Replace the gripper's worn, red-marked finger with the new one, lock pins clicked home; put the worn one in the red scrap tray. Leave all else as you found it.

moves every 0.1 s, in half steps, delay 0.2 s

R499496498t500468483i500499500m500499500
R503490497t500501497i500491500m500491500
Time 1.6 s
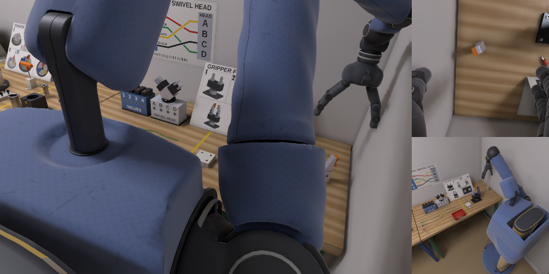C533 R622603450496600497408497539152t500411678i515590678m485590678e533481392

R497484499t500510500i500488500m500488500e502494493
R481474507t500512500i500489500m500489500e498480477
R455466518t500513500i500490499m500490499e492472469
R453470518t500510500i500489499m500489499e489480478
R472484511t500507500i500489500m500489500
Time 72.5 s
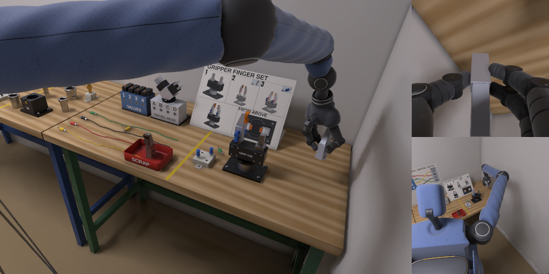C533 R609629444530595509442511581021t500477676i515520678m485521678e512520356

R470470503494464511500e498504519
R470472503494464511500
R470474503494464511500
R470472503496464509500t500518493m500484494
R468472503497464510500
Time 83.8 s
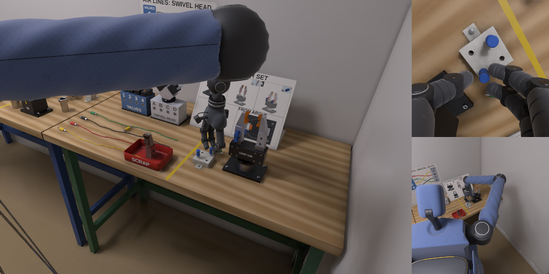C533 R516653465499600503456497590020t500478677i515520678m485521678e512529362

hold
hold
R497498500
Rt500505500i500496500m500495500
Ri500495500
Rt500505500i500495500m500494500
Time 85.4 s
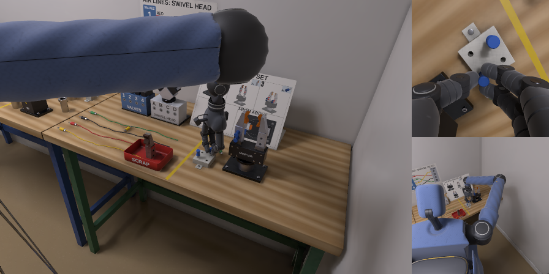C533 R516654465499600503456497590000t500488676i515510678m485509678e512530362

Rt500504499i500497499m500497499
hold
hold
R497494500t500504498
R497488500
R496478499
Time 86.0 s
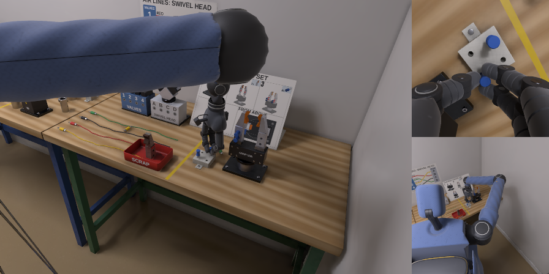C533 R516654465499600503456497590000t500490676i515510678m485508678e512530362

R496472499e500486497
R497470500e498482503
R499470502
R497476500
R497484500
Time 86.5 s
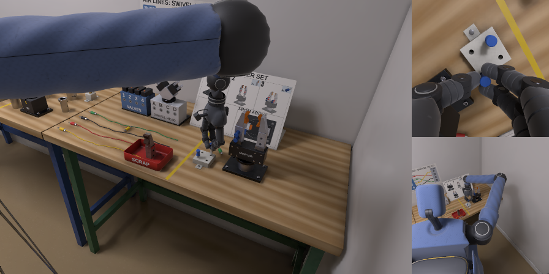C533 R516648465499600503456497590000t500490676i515510678m485508678e512526361

hold
hold
hold
R496482492505498496500
R497468480512496491500
R498464463521496486500
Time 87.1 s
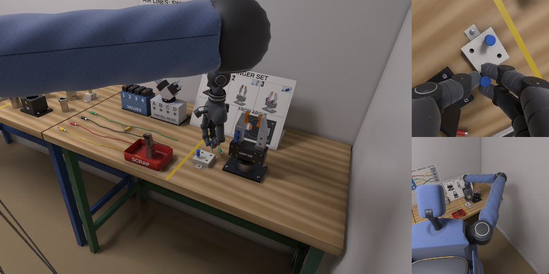C533 R516646465499600503456497590000t500490676i515510678m485508678e512525361

R496472452528494483500
R499478444532494481500t500505498i500496498
R501482443533494480500i500495498m500496498e503518357
R502486444531492479500t500506497e496524356
R505488446531492479500e488534353
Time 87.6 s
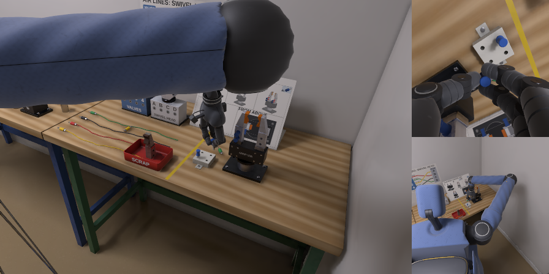C533 R516639456512597522451486586000t500490676i515510678m485508678e515523334

R508492446532494481500m500496498e481544353
R511492443533494480500e472550348
R514492445533492480500
R518494446533492480500
R523494450533492480500
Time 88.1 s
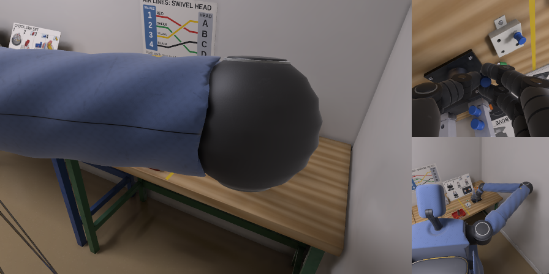C533 R519636442527583549442473577000t500490675i515510678m485508677e511531297

R525496451534492478500
R529498455534494478500
R535498457534494478500e448542410
R542498464534492478500e456538432
R546500472535492477500e470538457
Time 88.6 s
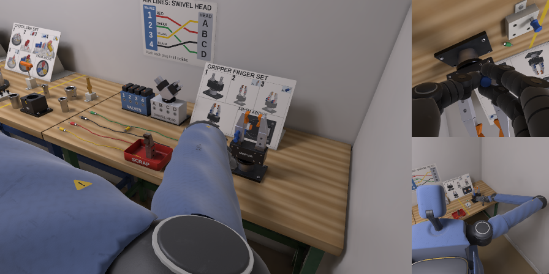C533 R526635429537559572432465564000t500491675i515510678m485508677e498545263

R550502480535492477500e484534481
R550502490535492477500
R550502503534494478500
R548504516534494478500
R541502531530494480500
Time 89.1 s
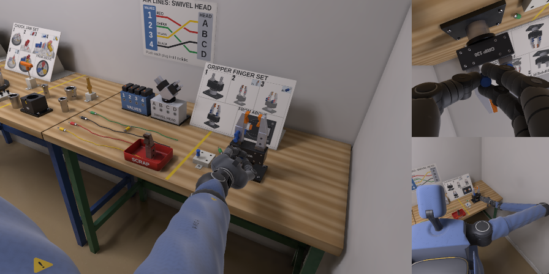C533 R539634423540528587421463548000t500491675i515510678m485507677e492553254

R534502538522496484500
R521498536513498490500
R510498527506500495500
R502496514t500504499m500497500
R499496504t500503499i500496499m500498500
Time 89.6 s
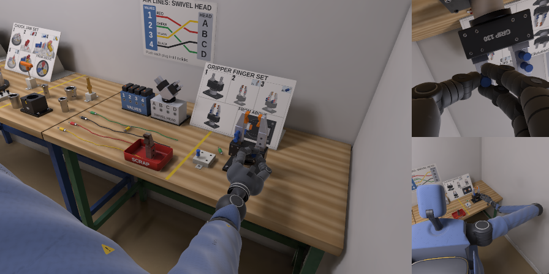C533 R550634429538503593414466537000t500491675i515510678m485507677e497564266

hold
hold
hold
R499498504e506498509
R501498508
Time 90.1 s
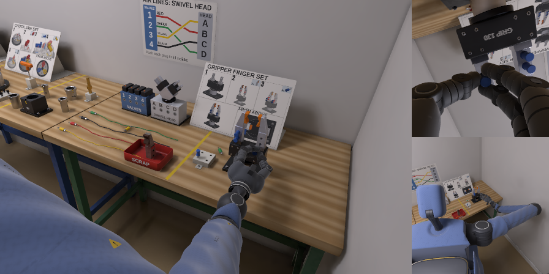C533 R551634431538502592413466536000t500490676i515510678m485508677e498565268

R503498512499498502500
R504498515
R504498515497498500500
R502498514
R503496512
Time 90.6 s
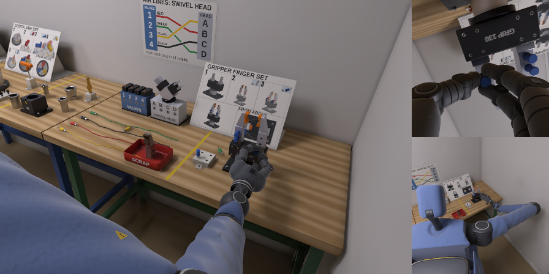C533 R552635434537503593413465536000t500490676i515510678m485508677e499565270

R505496514
R505496516
R506496519
R506496519t500504498m500497499
R504496518t500505498i500495498
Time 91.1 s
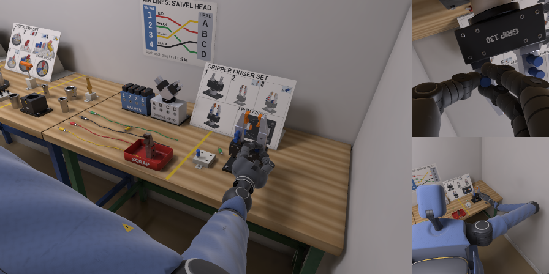C533 R554635437537504593413466536000t500490676i515510678m485507677e500565273

R504496515t500506498i500495498m500497499
R504496515
hold
hold
R500498507
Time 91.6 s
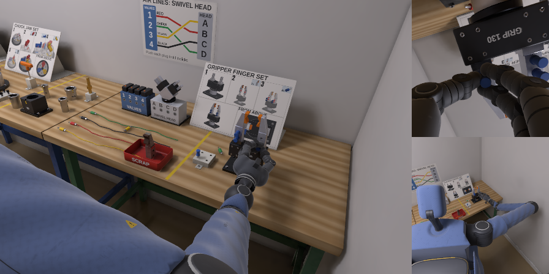C533 R555635439537503593413465535000t500491675i515509678m485506676e501566275

hold
Rt500505498
R498496503t500501499i500498499m500501500
R496496502t500494500i500504500m500507501
Rt500490501i500508500m500511501
R496498499t500490501i500509500m500512502
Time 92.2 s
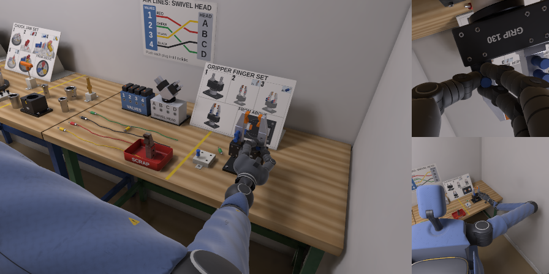C533 R555635440537503593413465536000t500491675i515510678m485506676e501566275

R492496494t500490502i500508501m500513503
R488496486t500497501i500506501m500511503
R485496474i500501500m500505501e493494482
R478496466501500498500i500499500m500499500e490496477
R469492474504502498500e490502480
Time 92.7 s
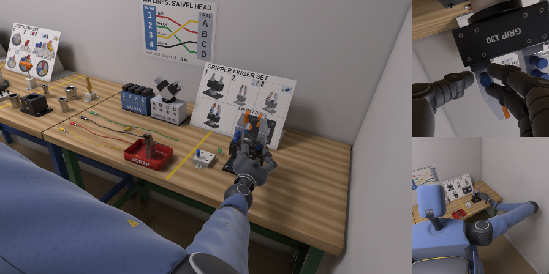C533 R554635439537504593413466536018t500479677i515519678m485520678e501566274

R465490486504504498500m500497500
R468488509505504496500m500498500
R476488522507504498500
R488492523
R498496516501502498500
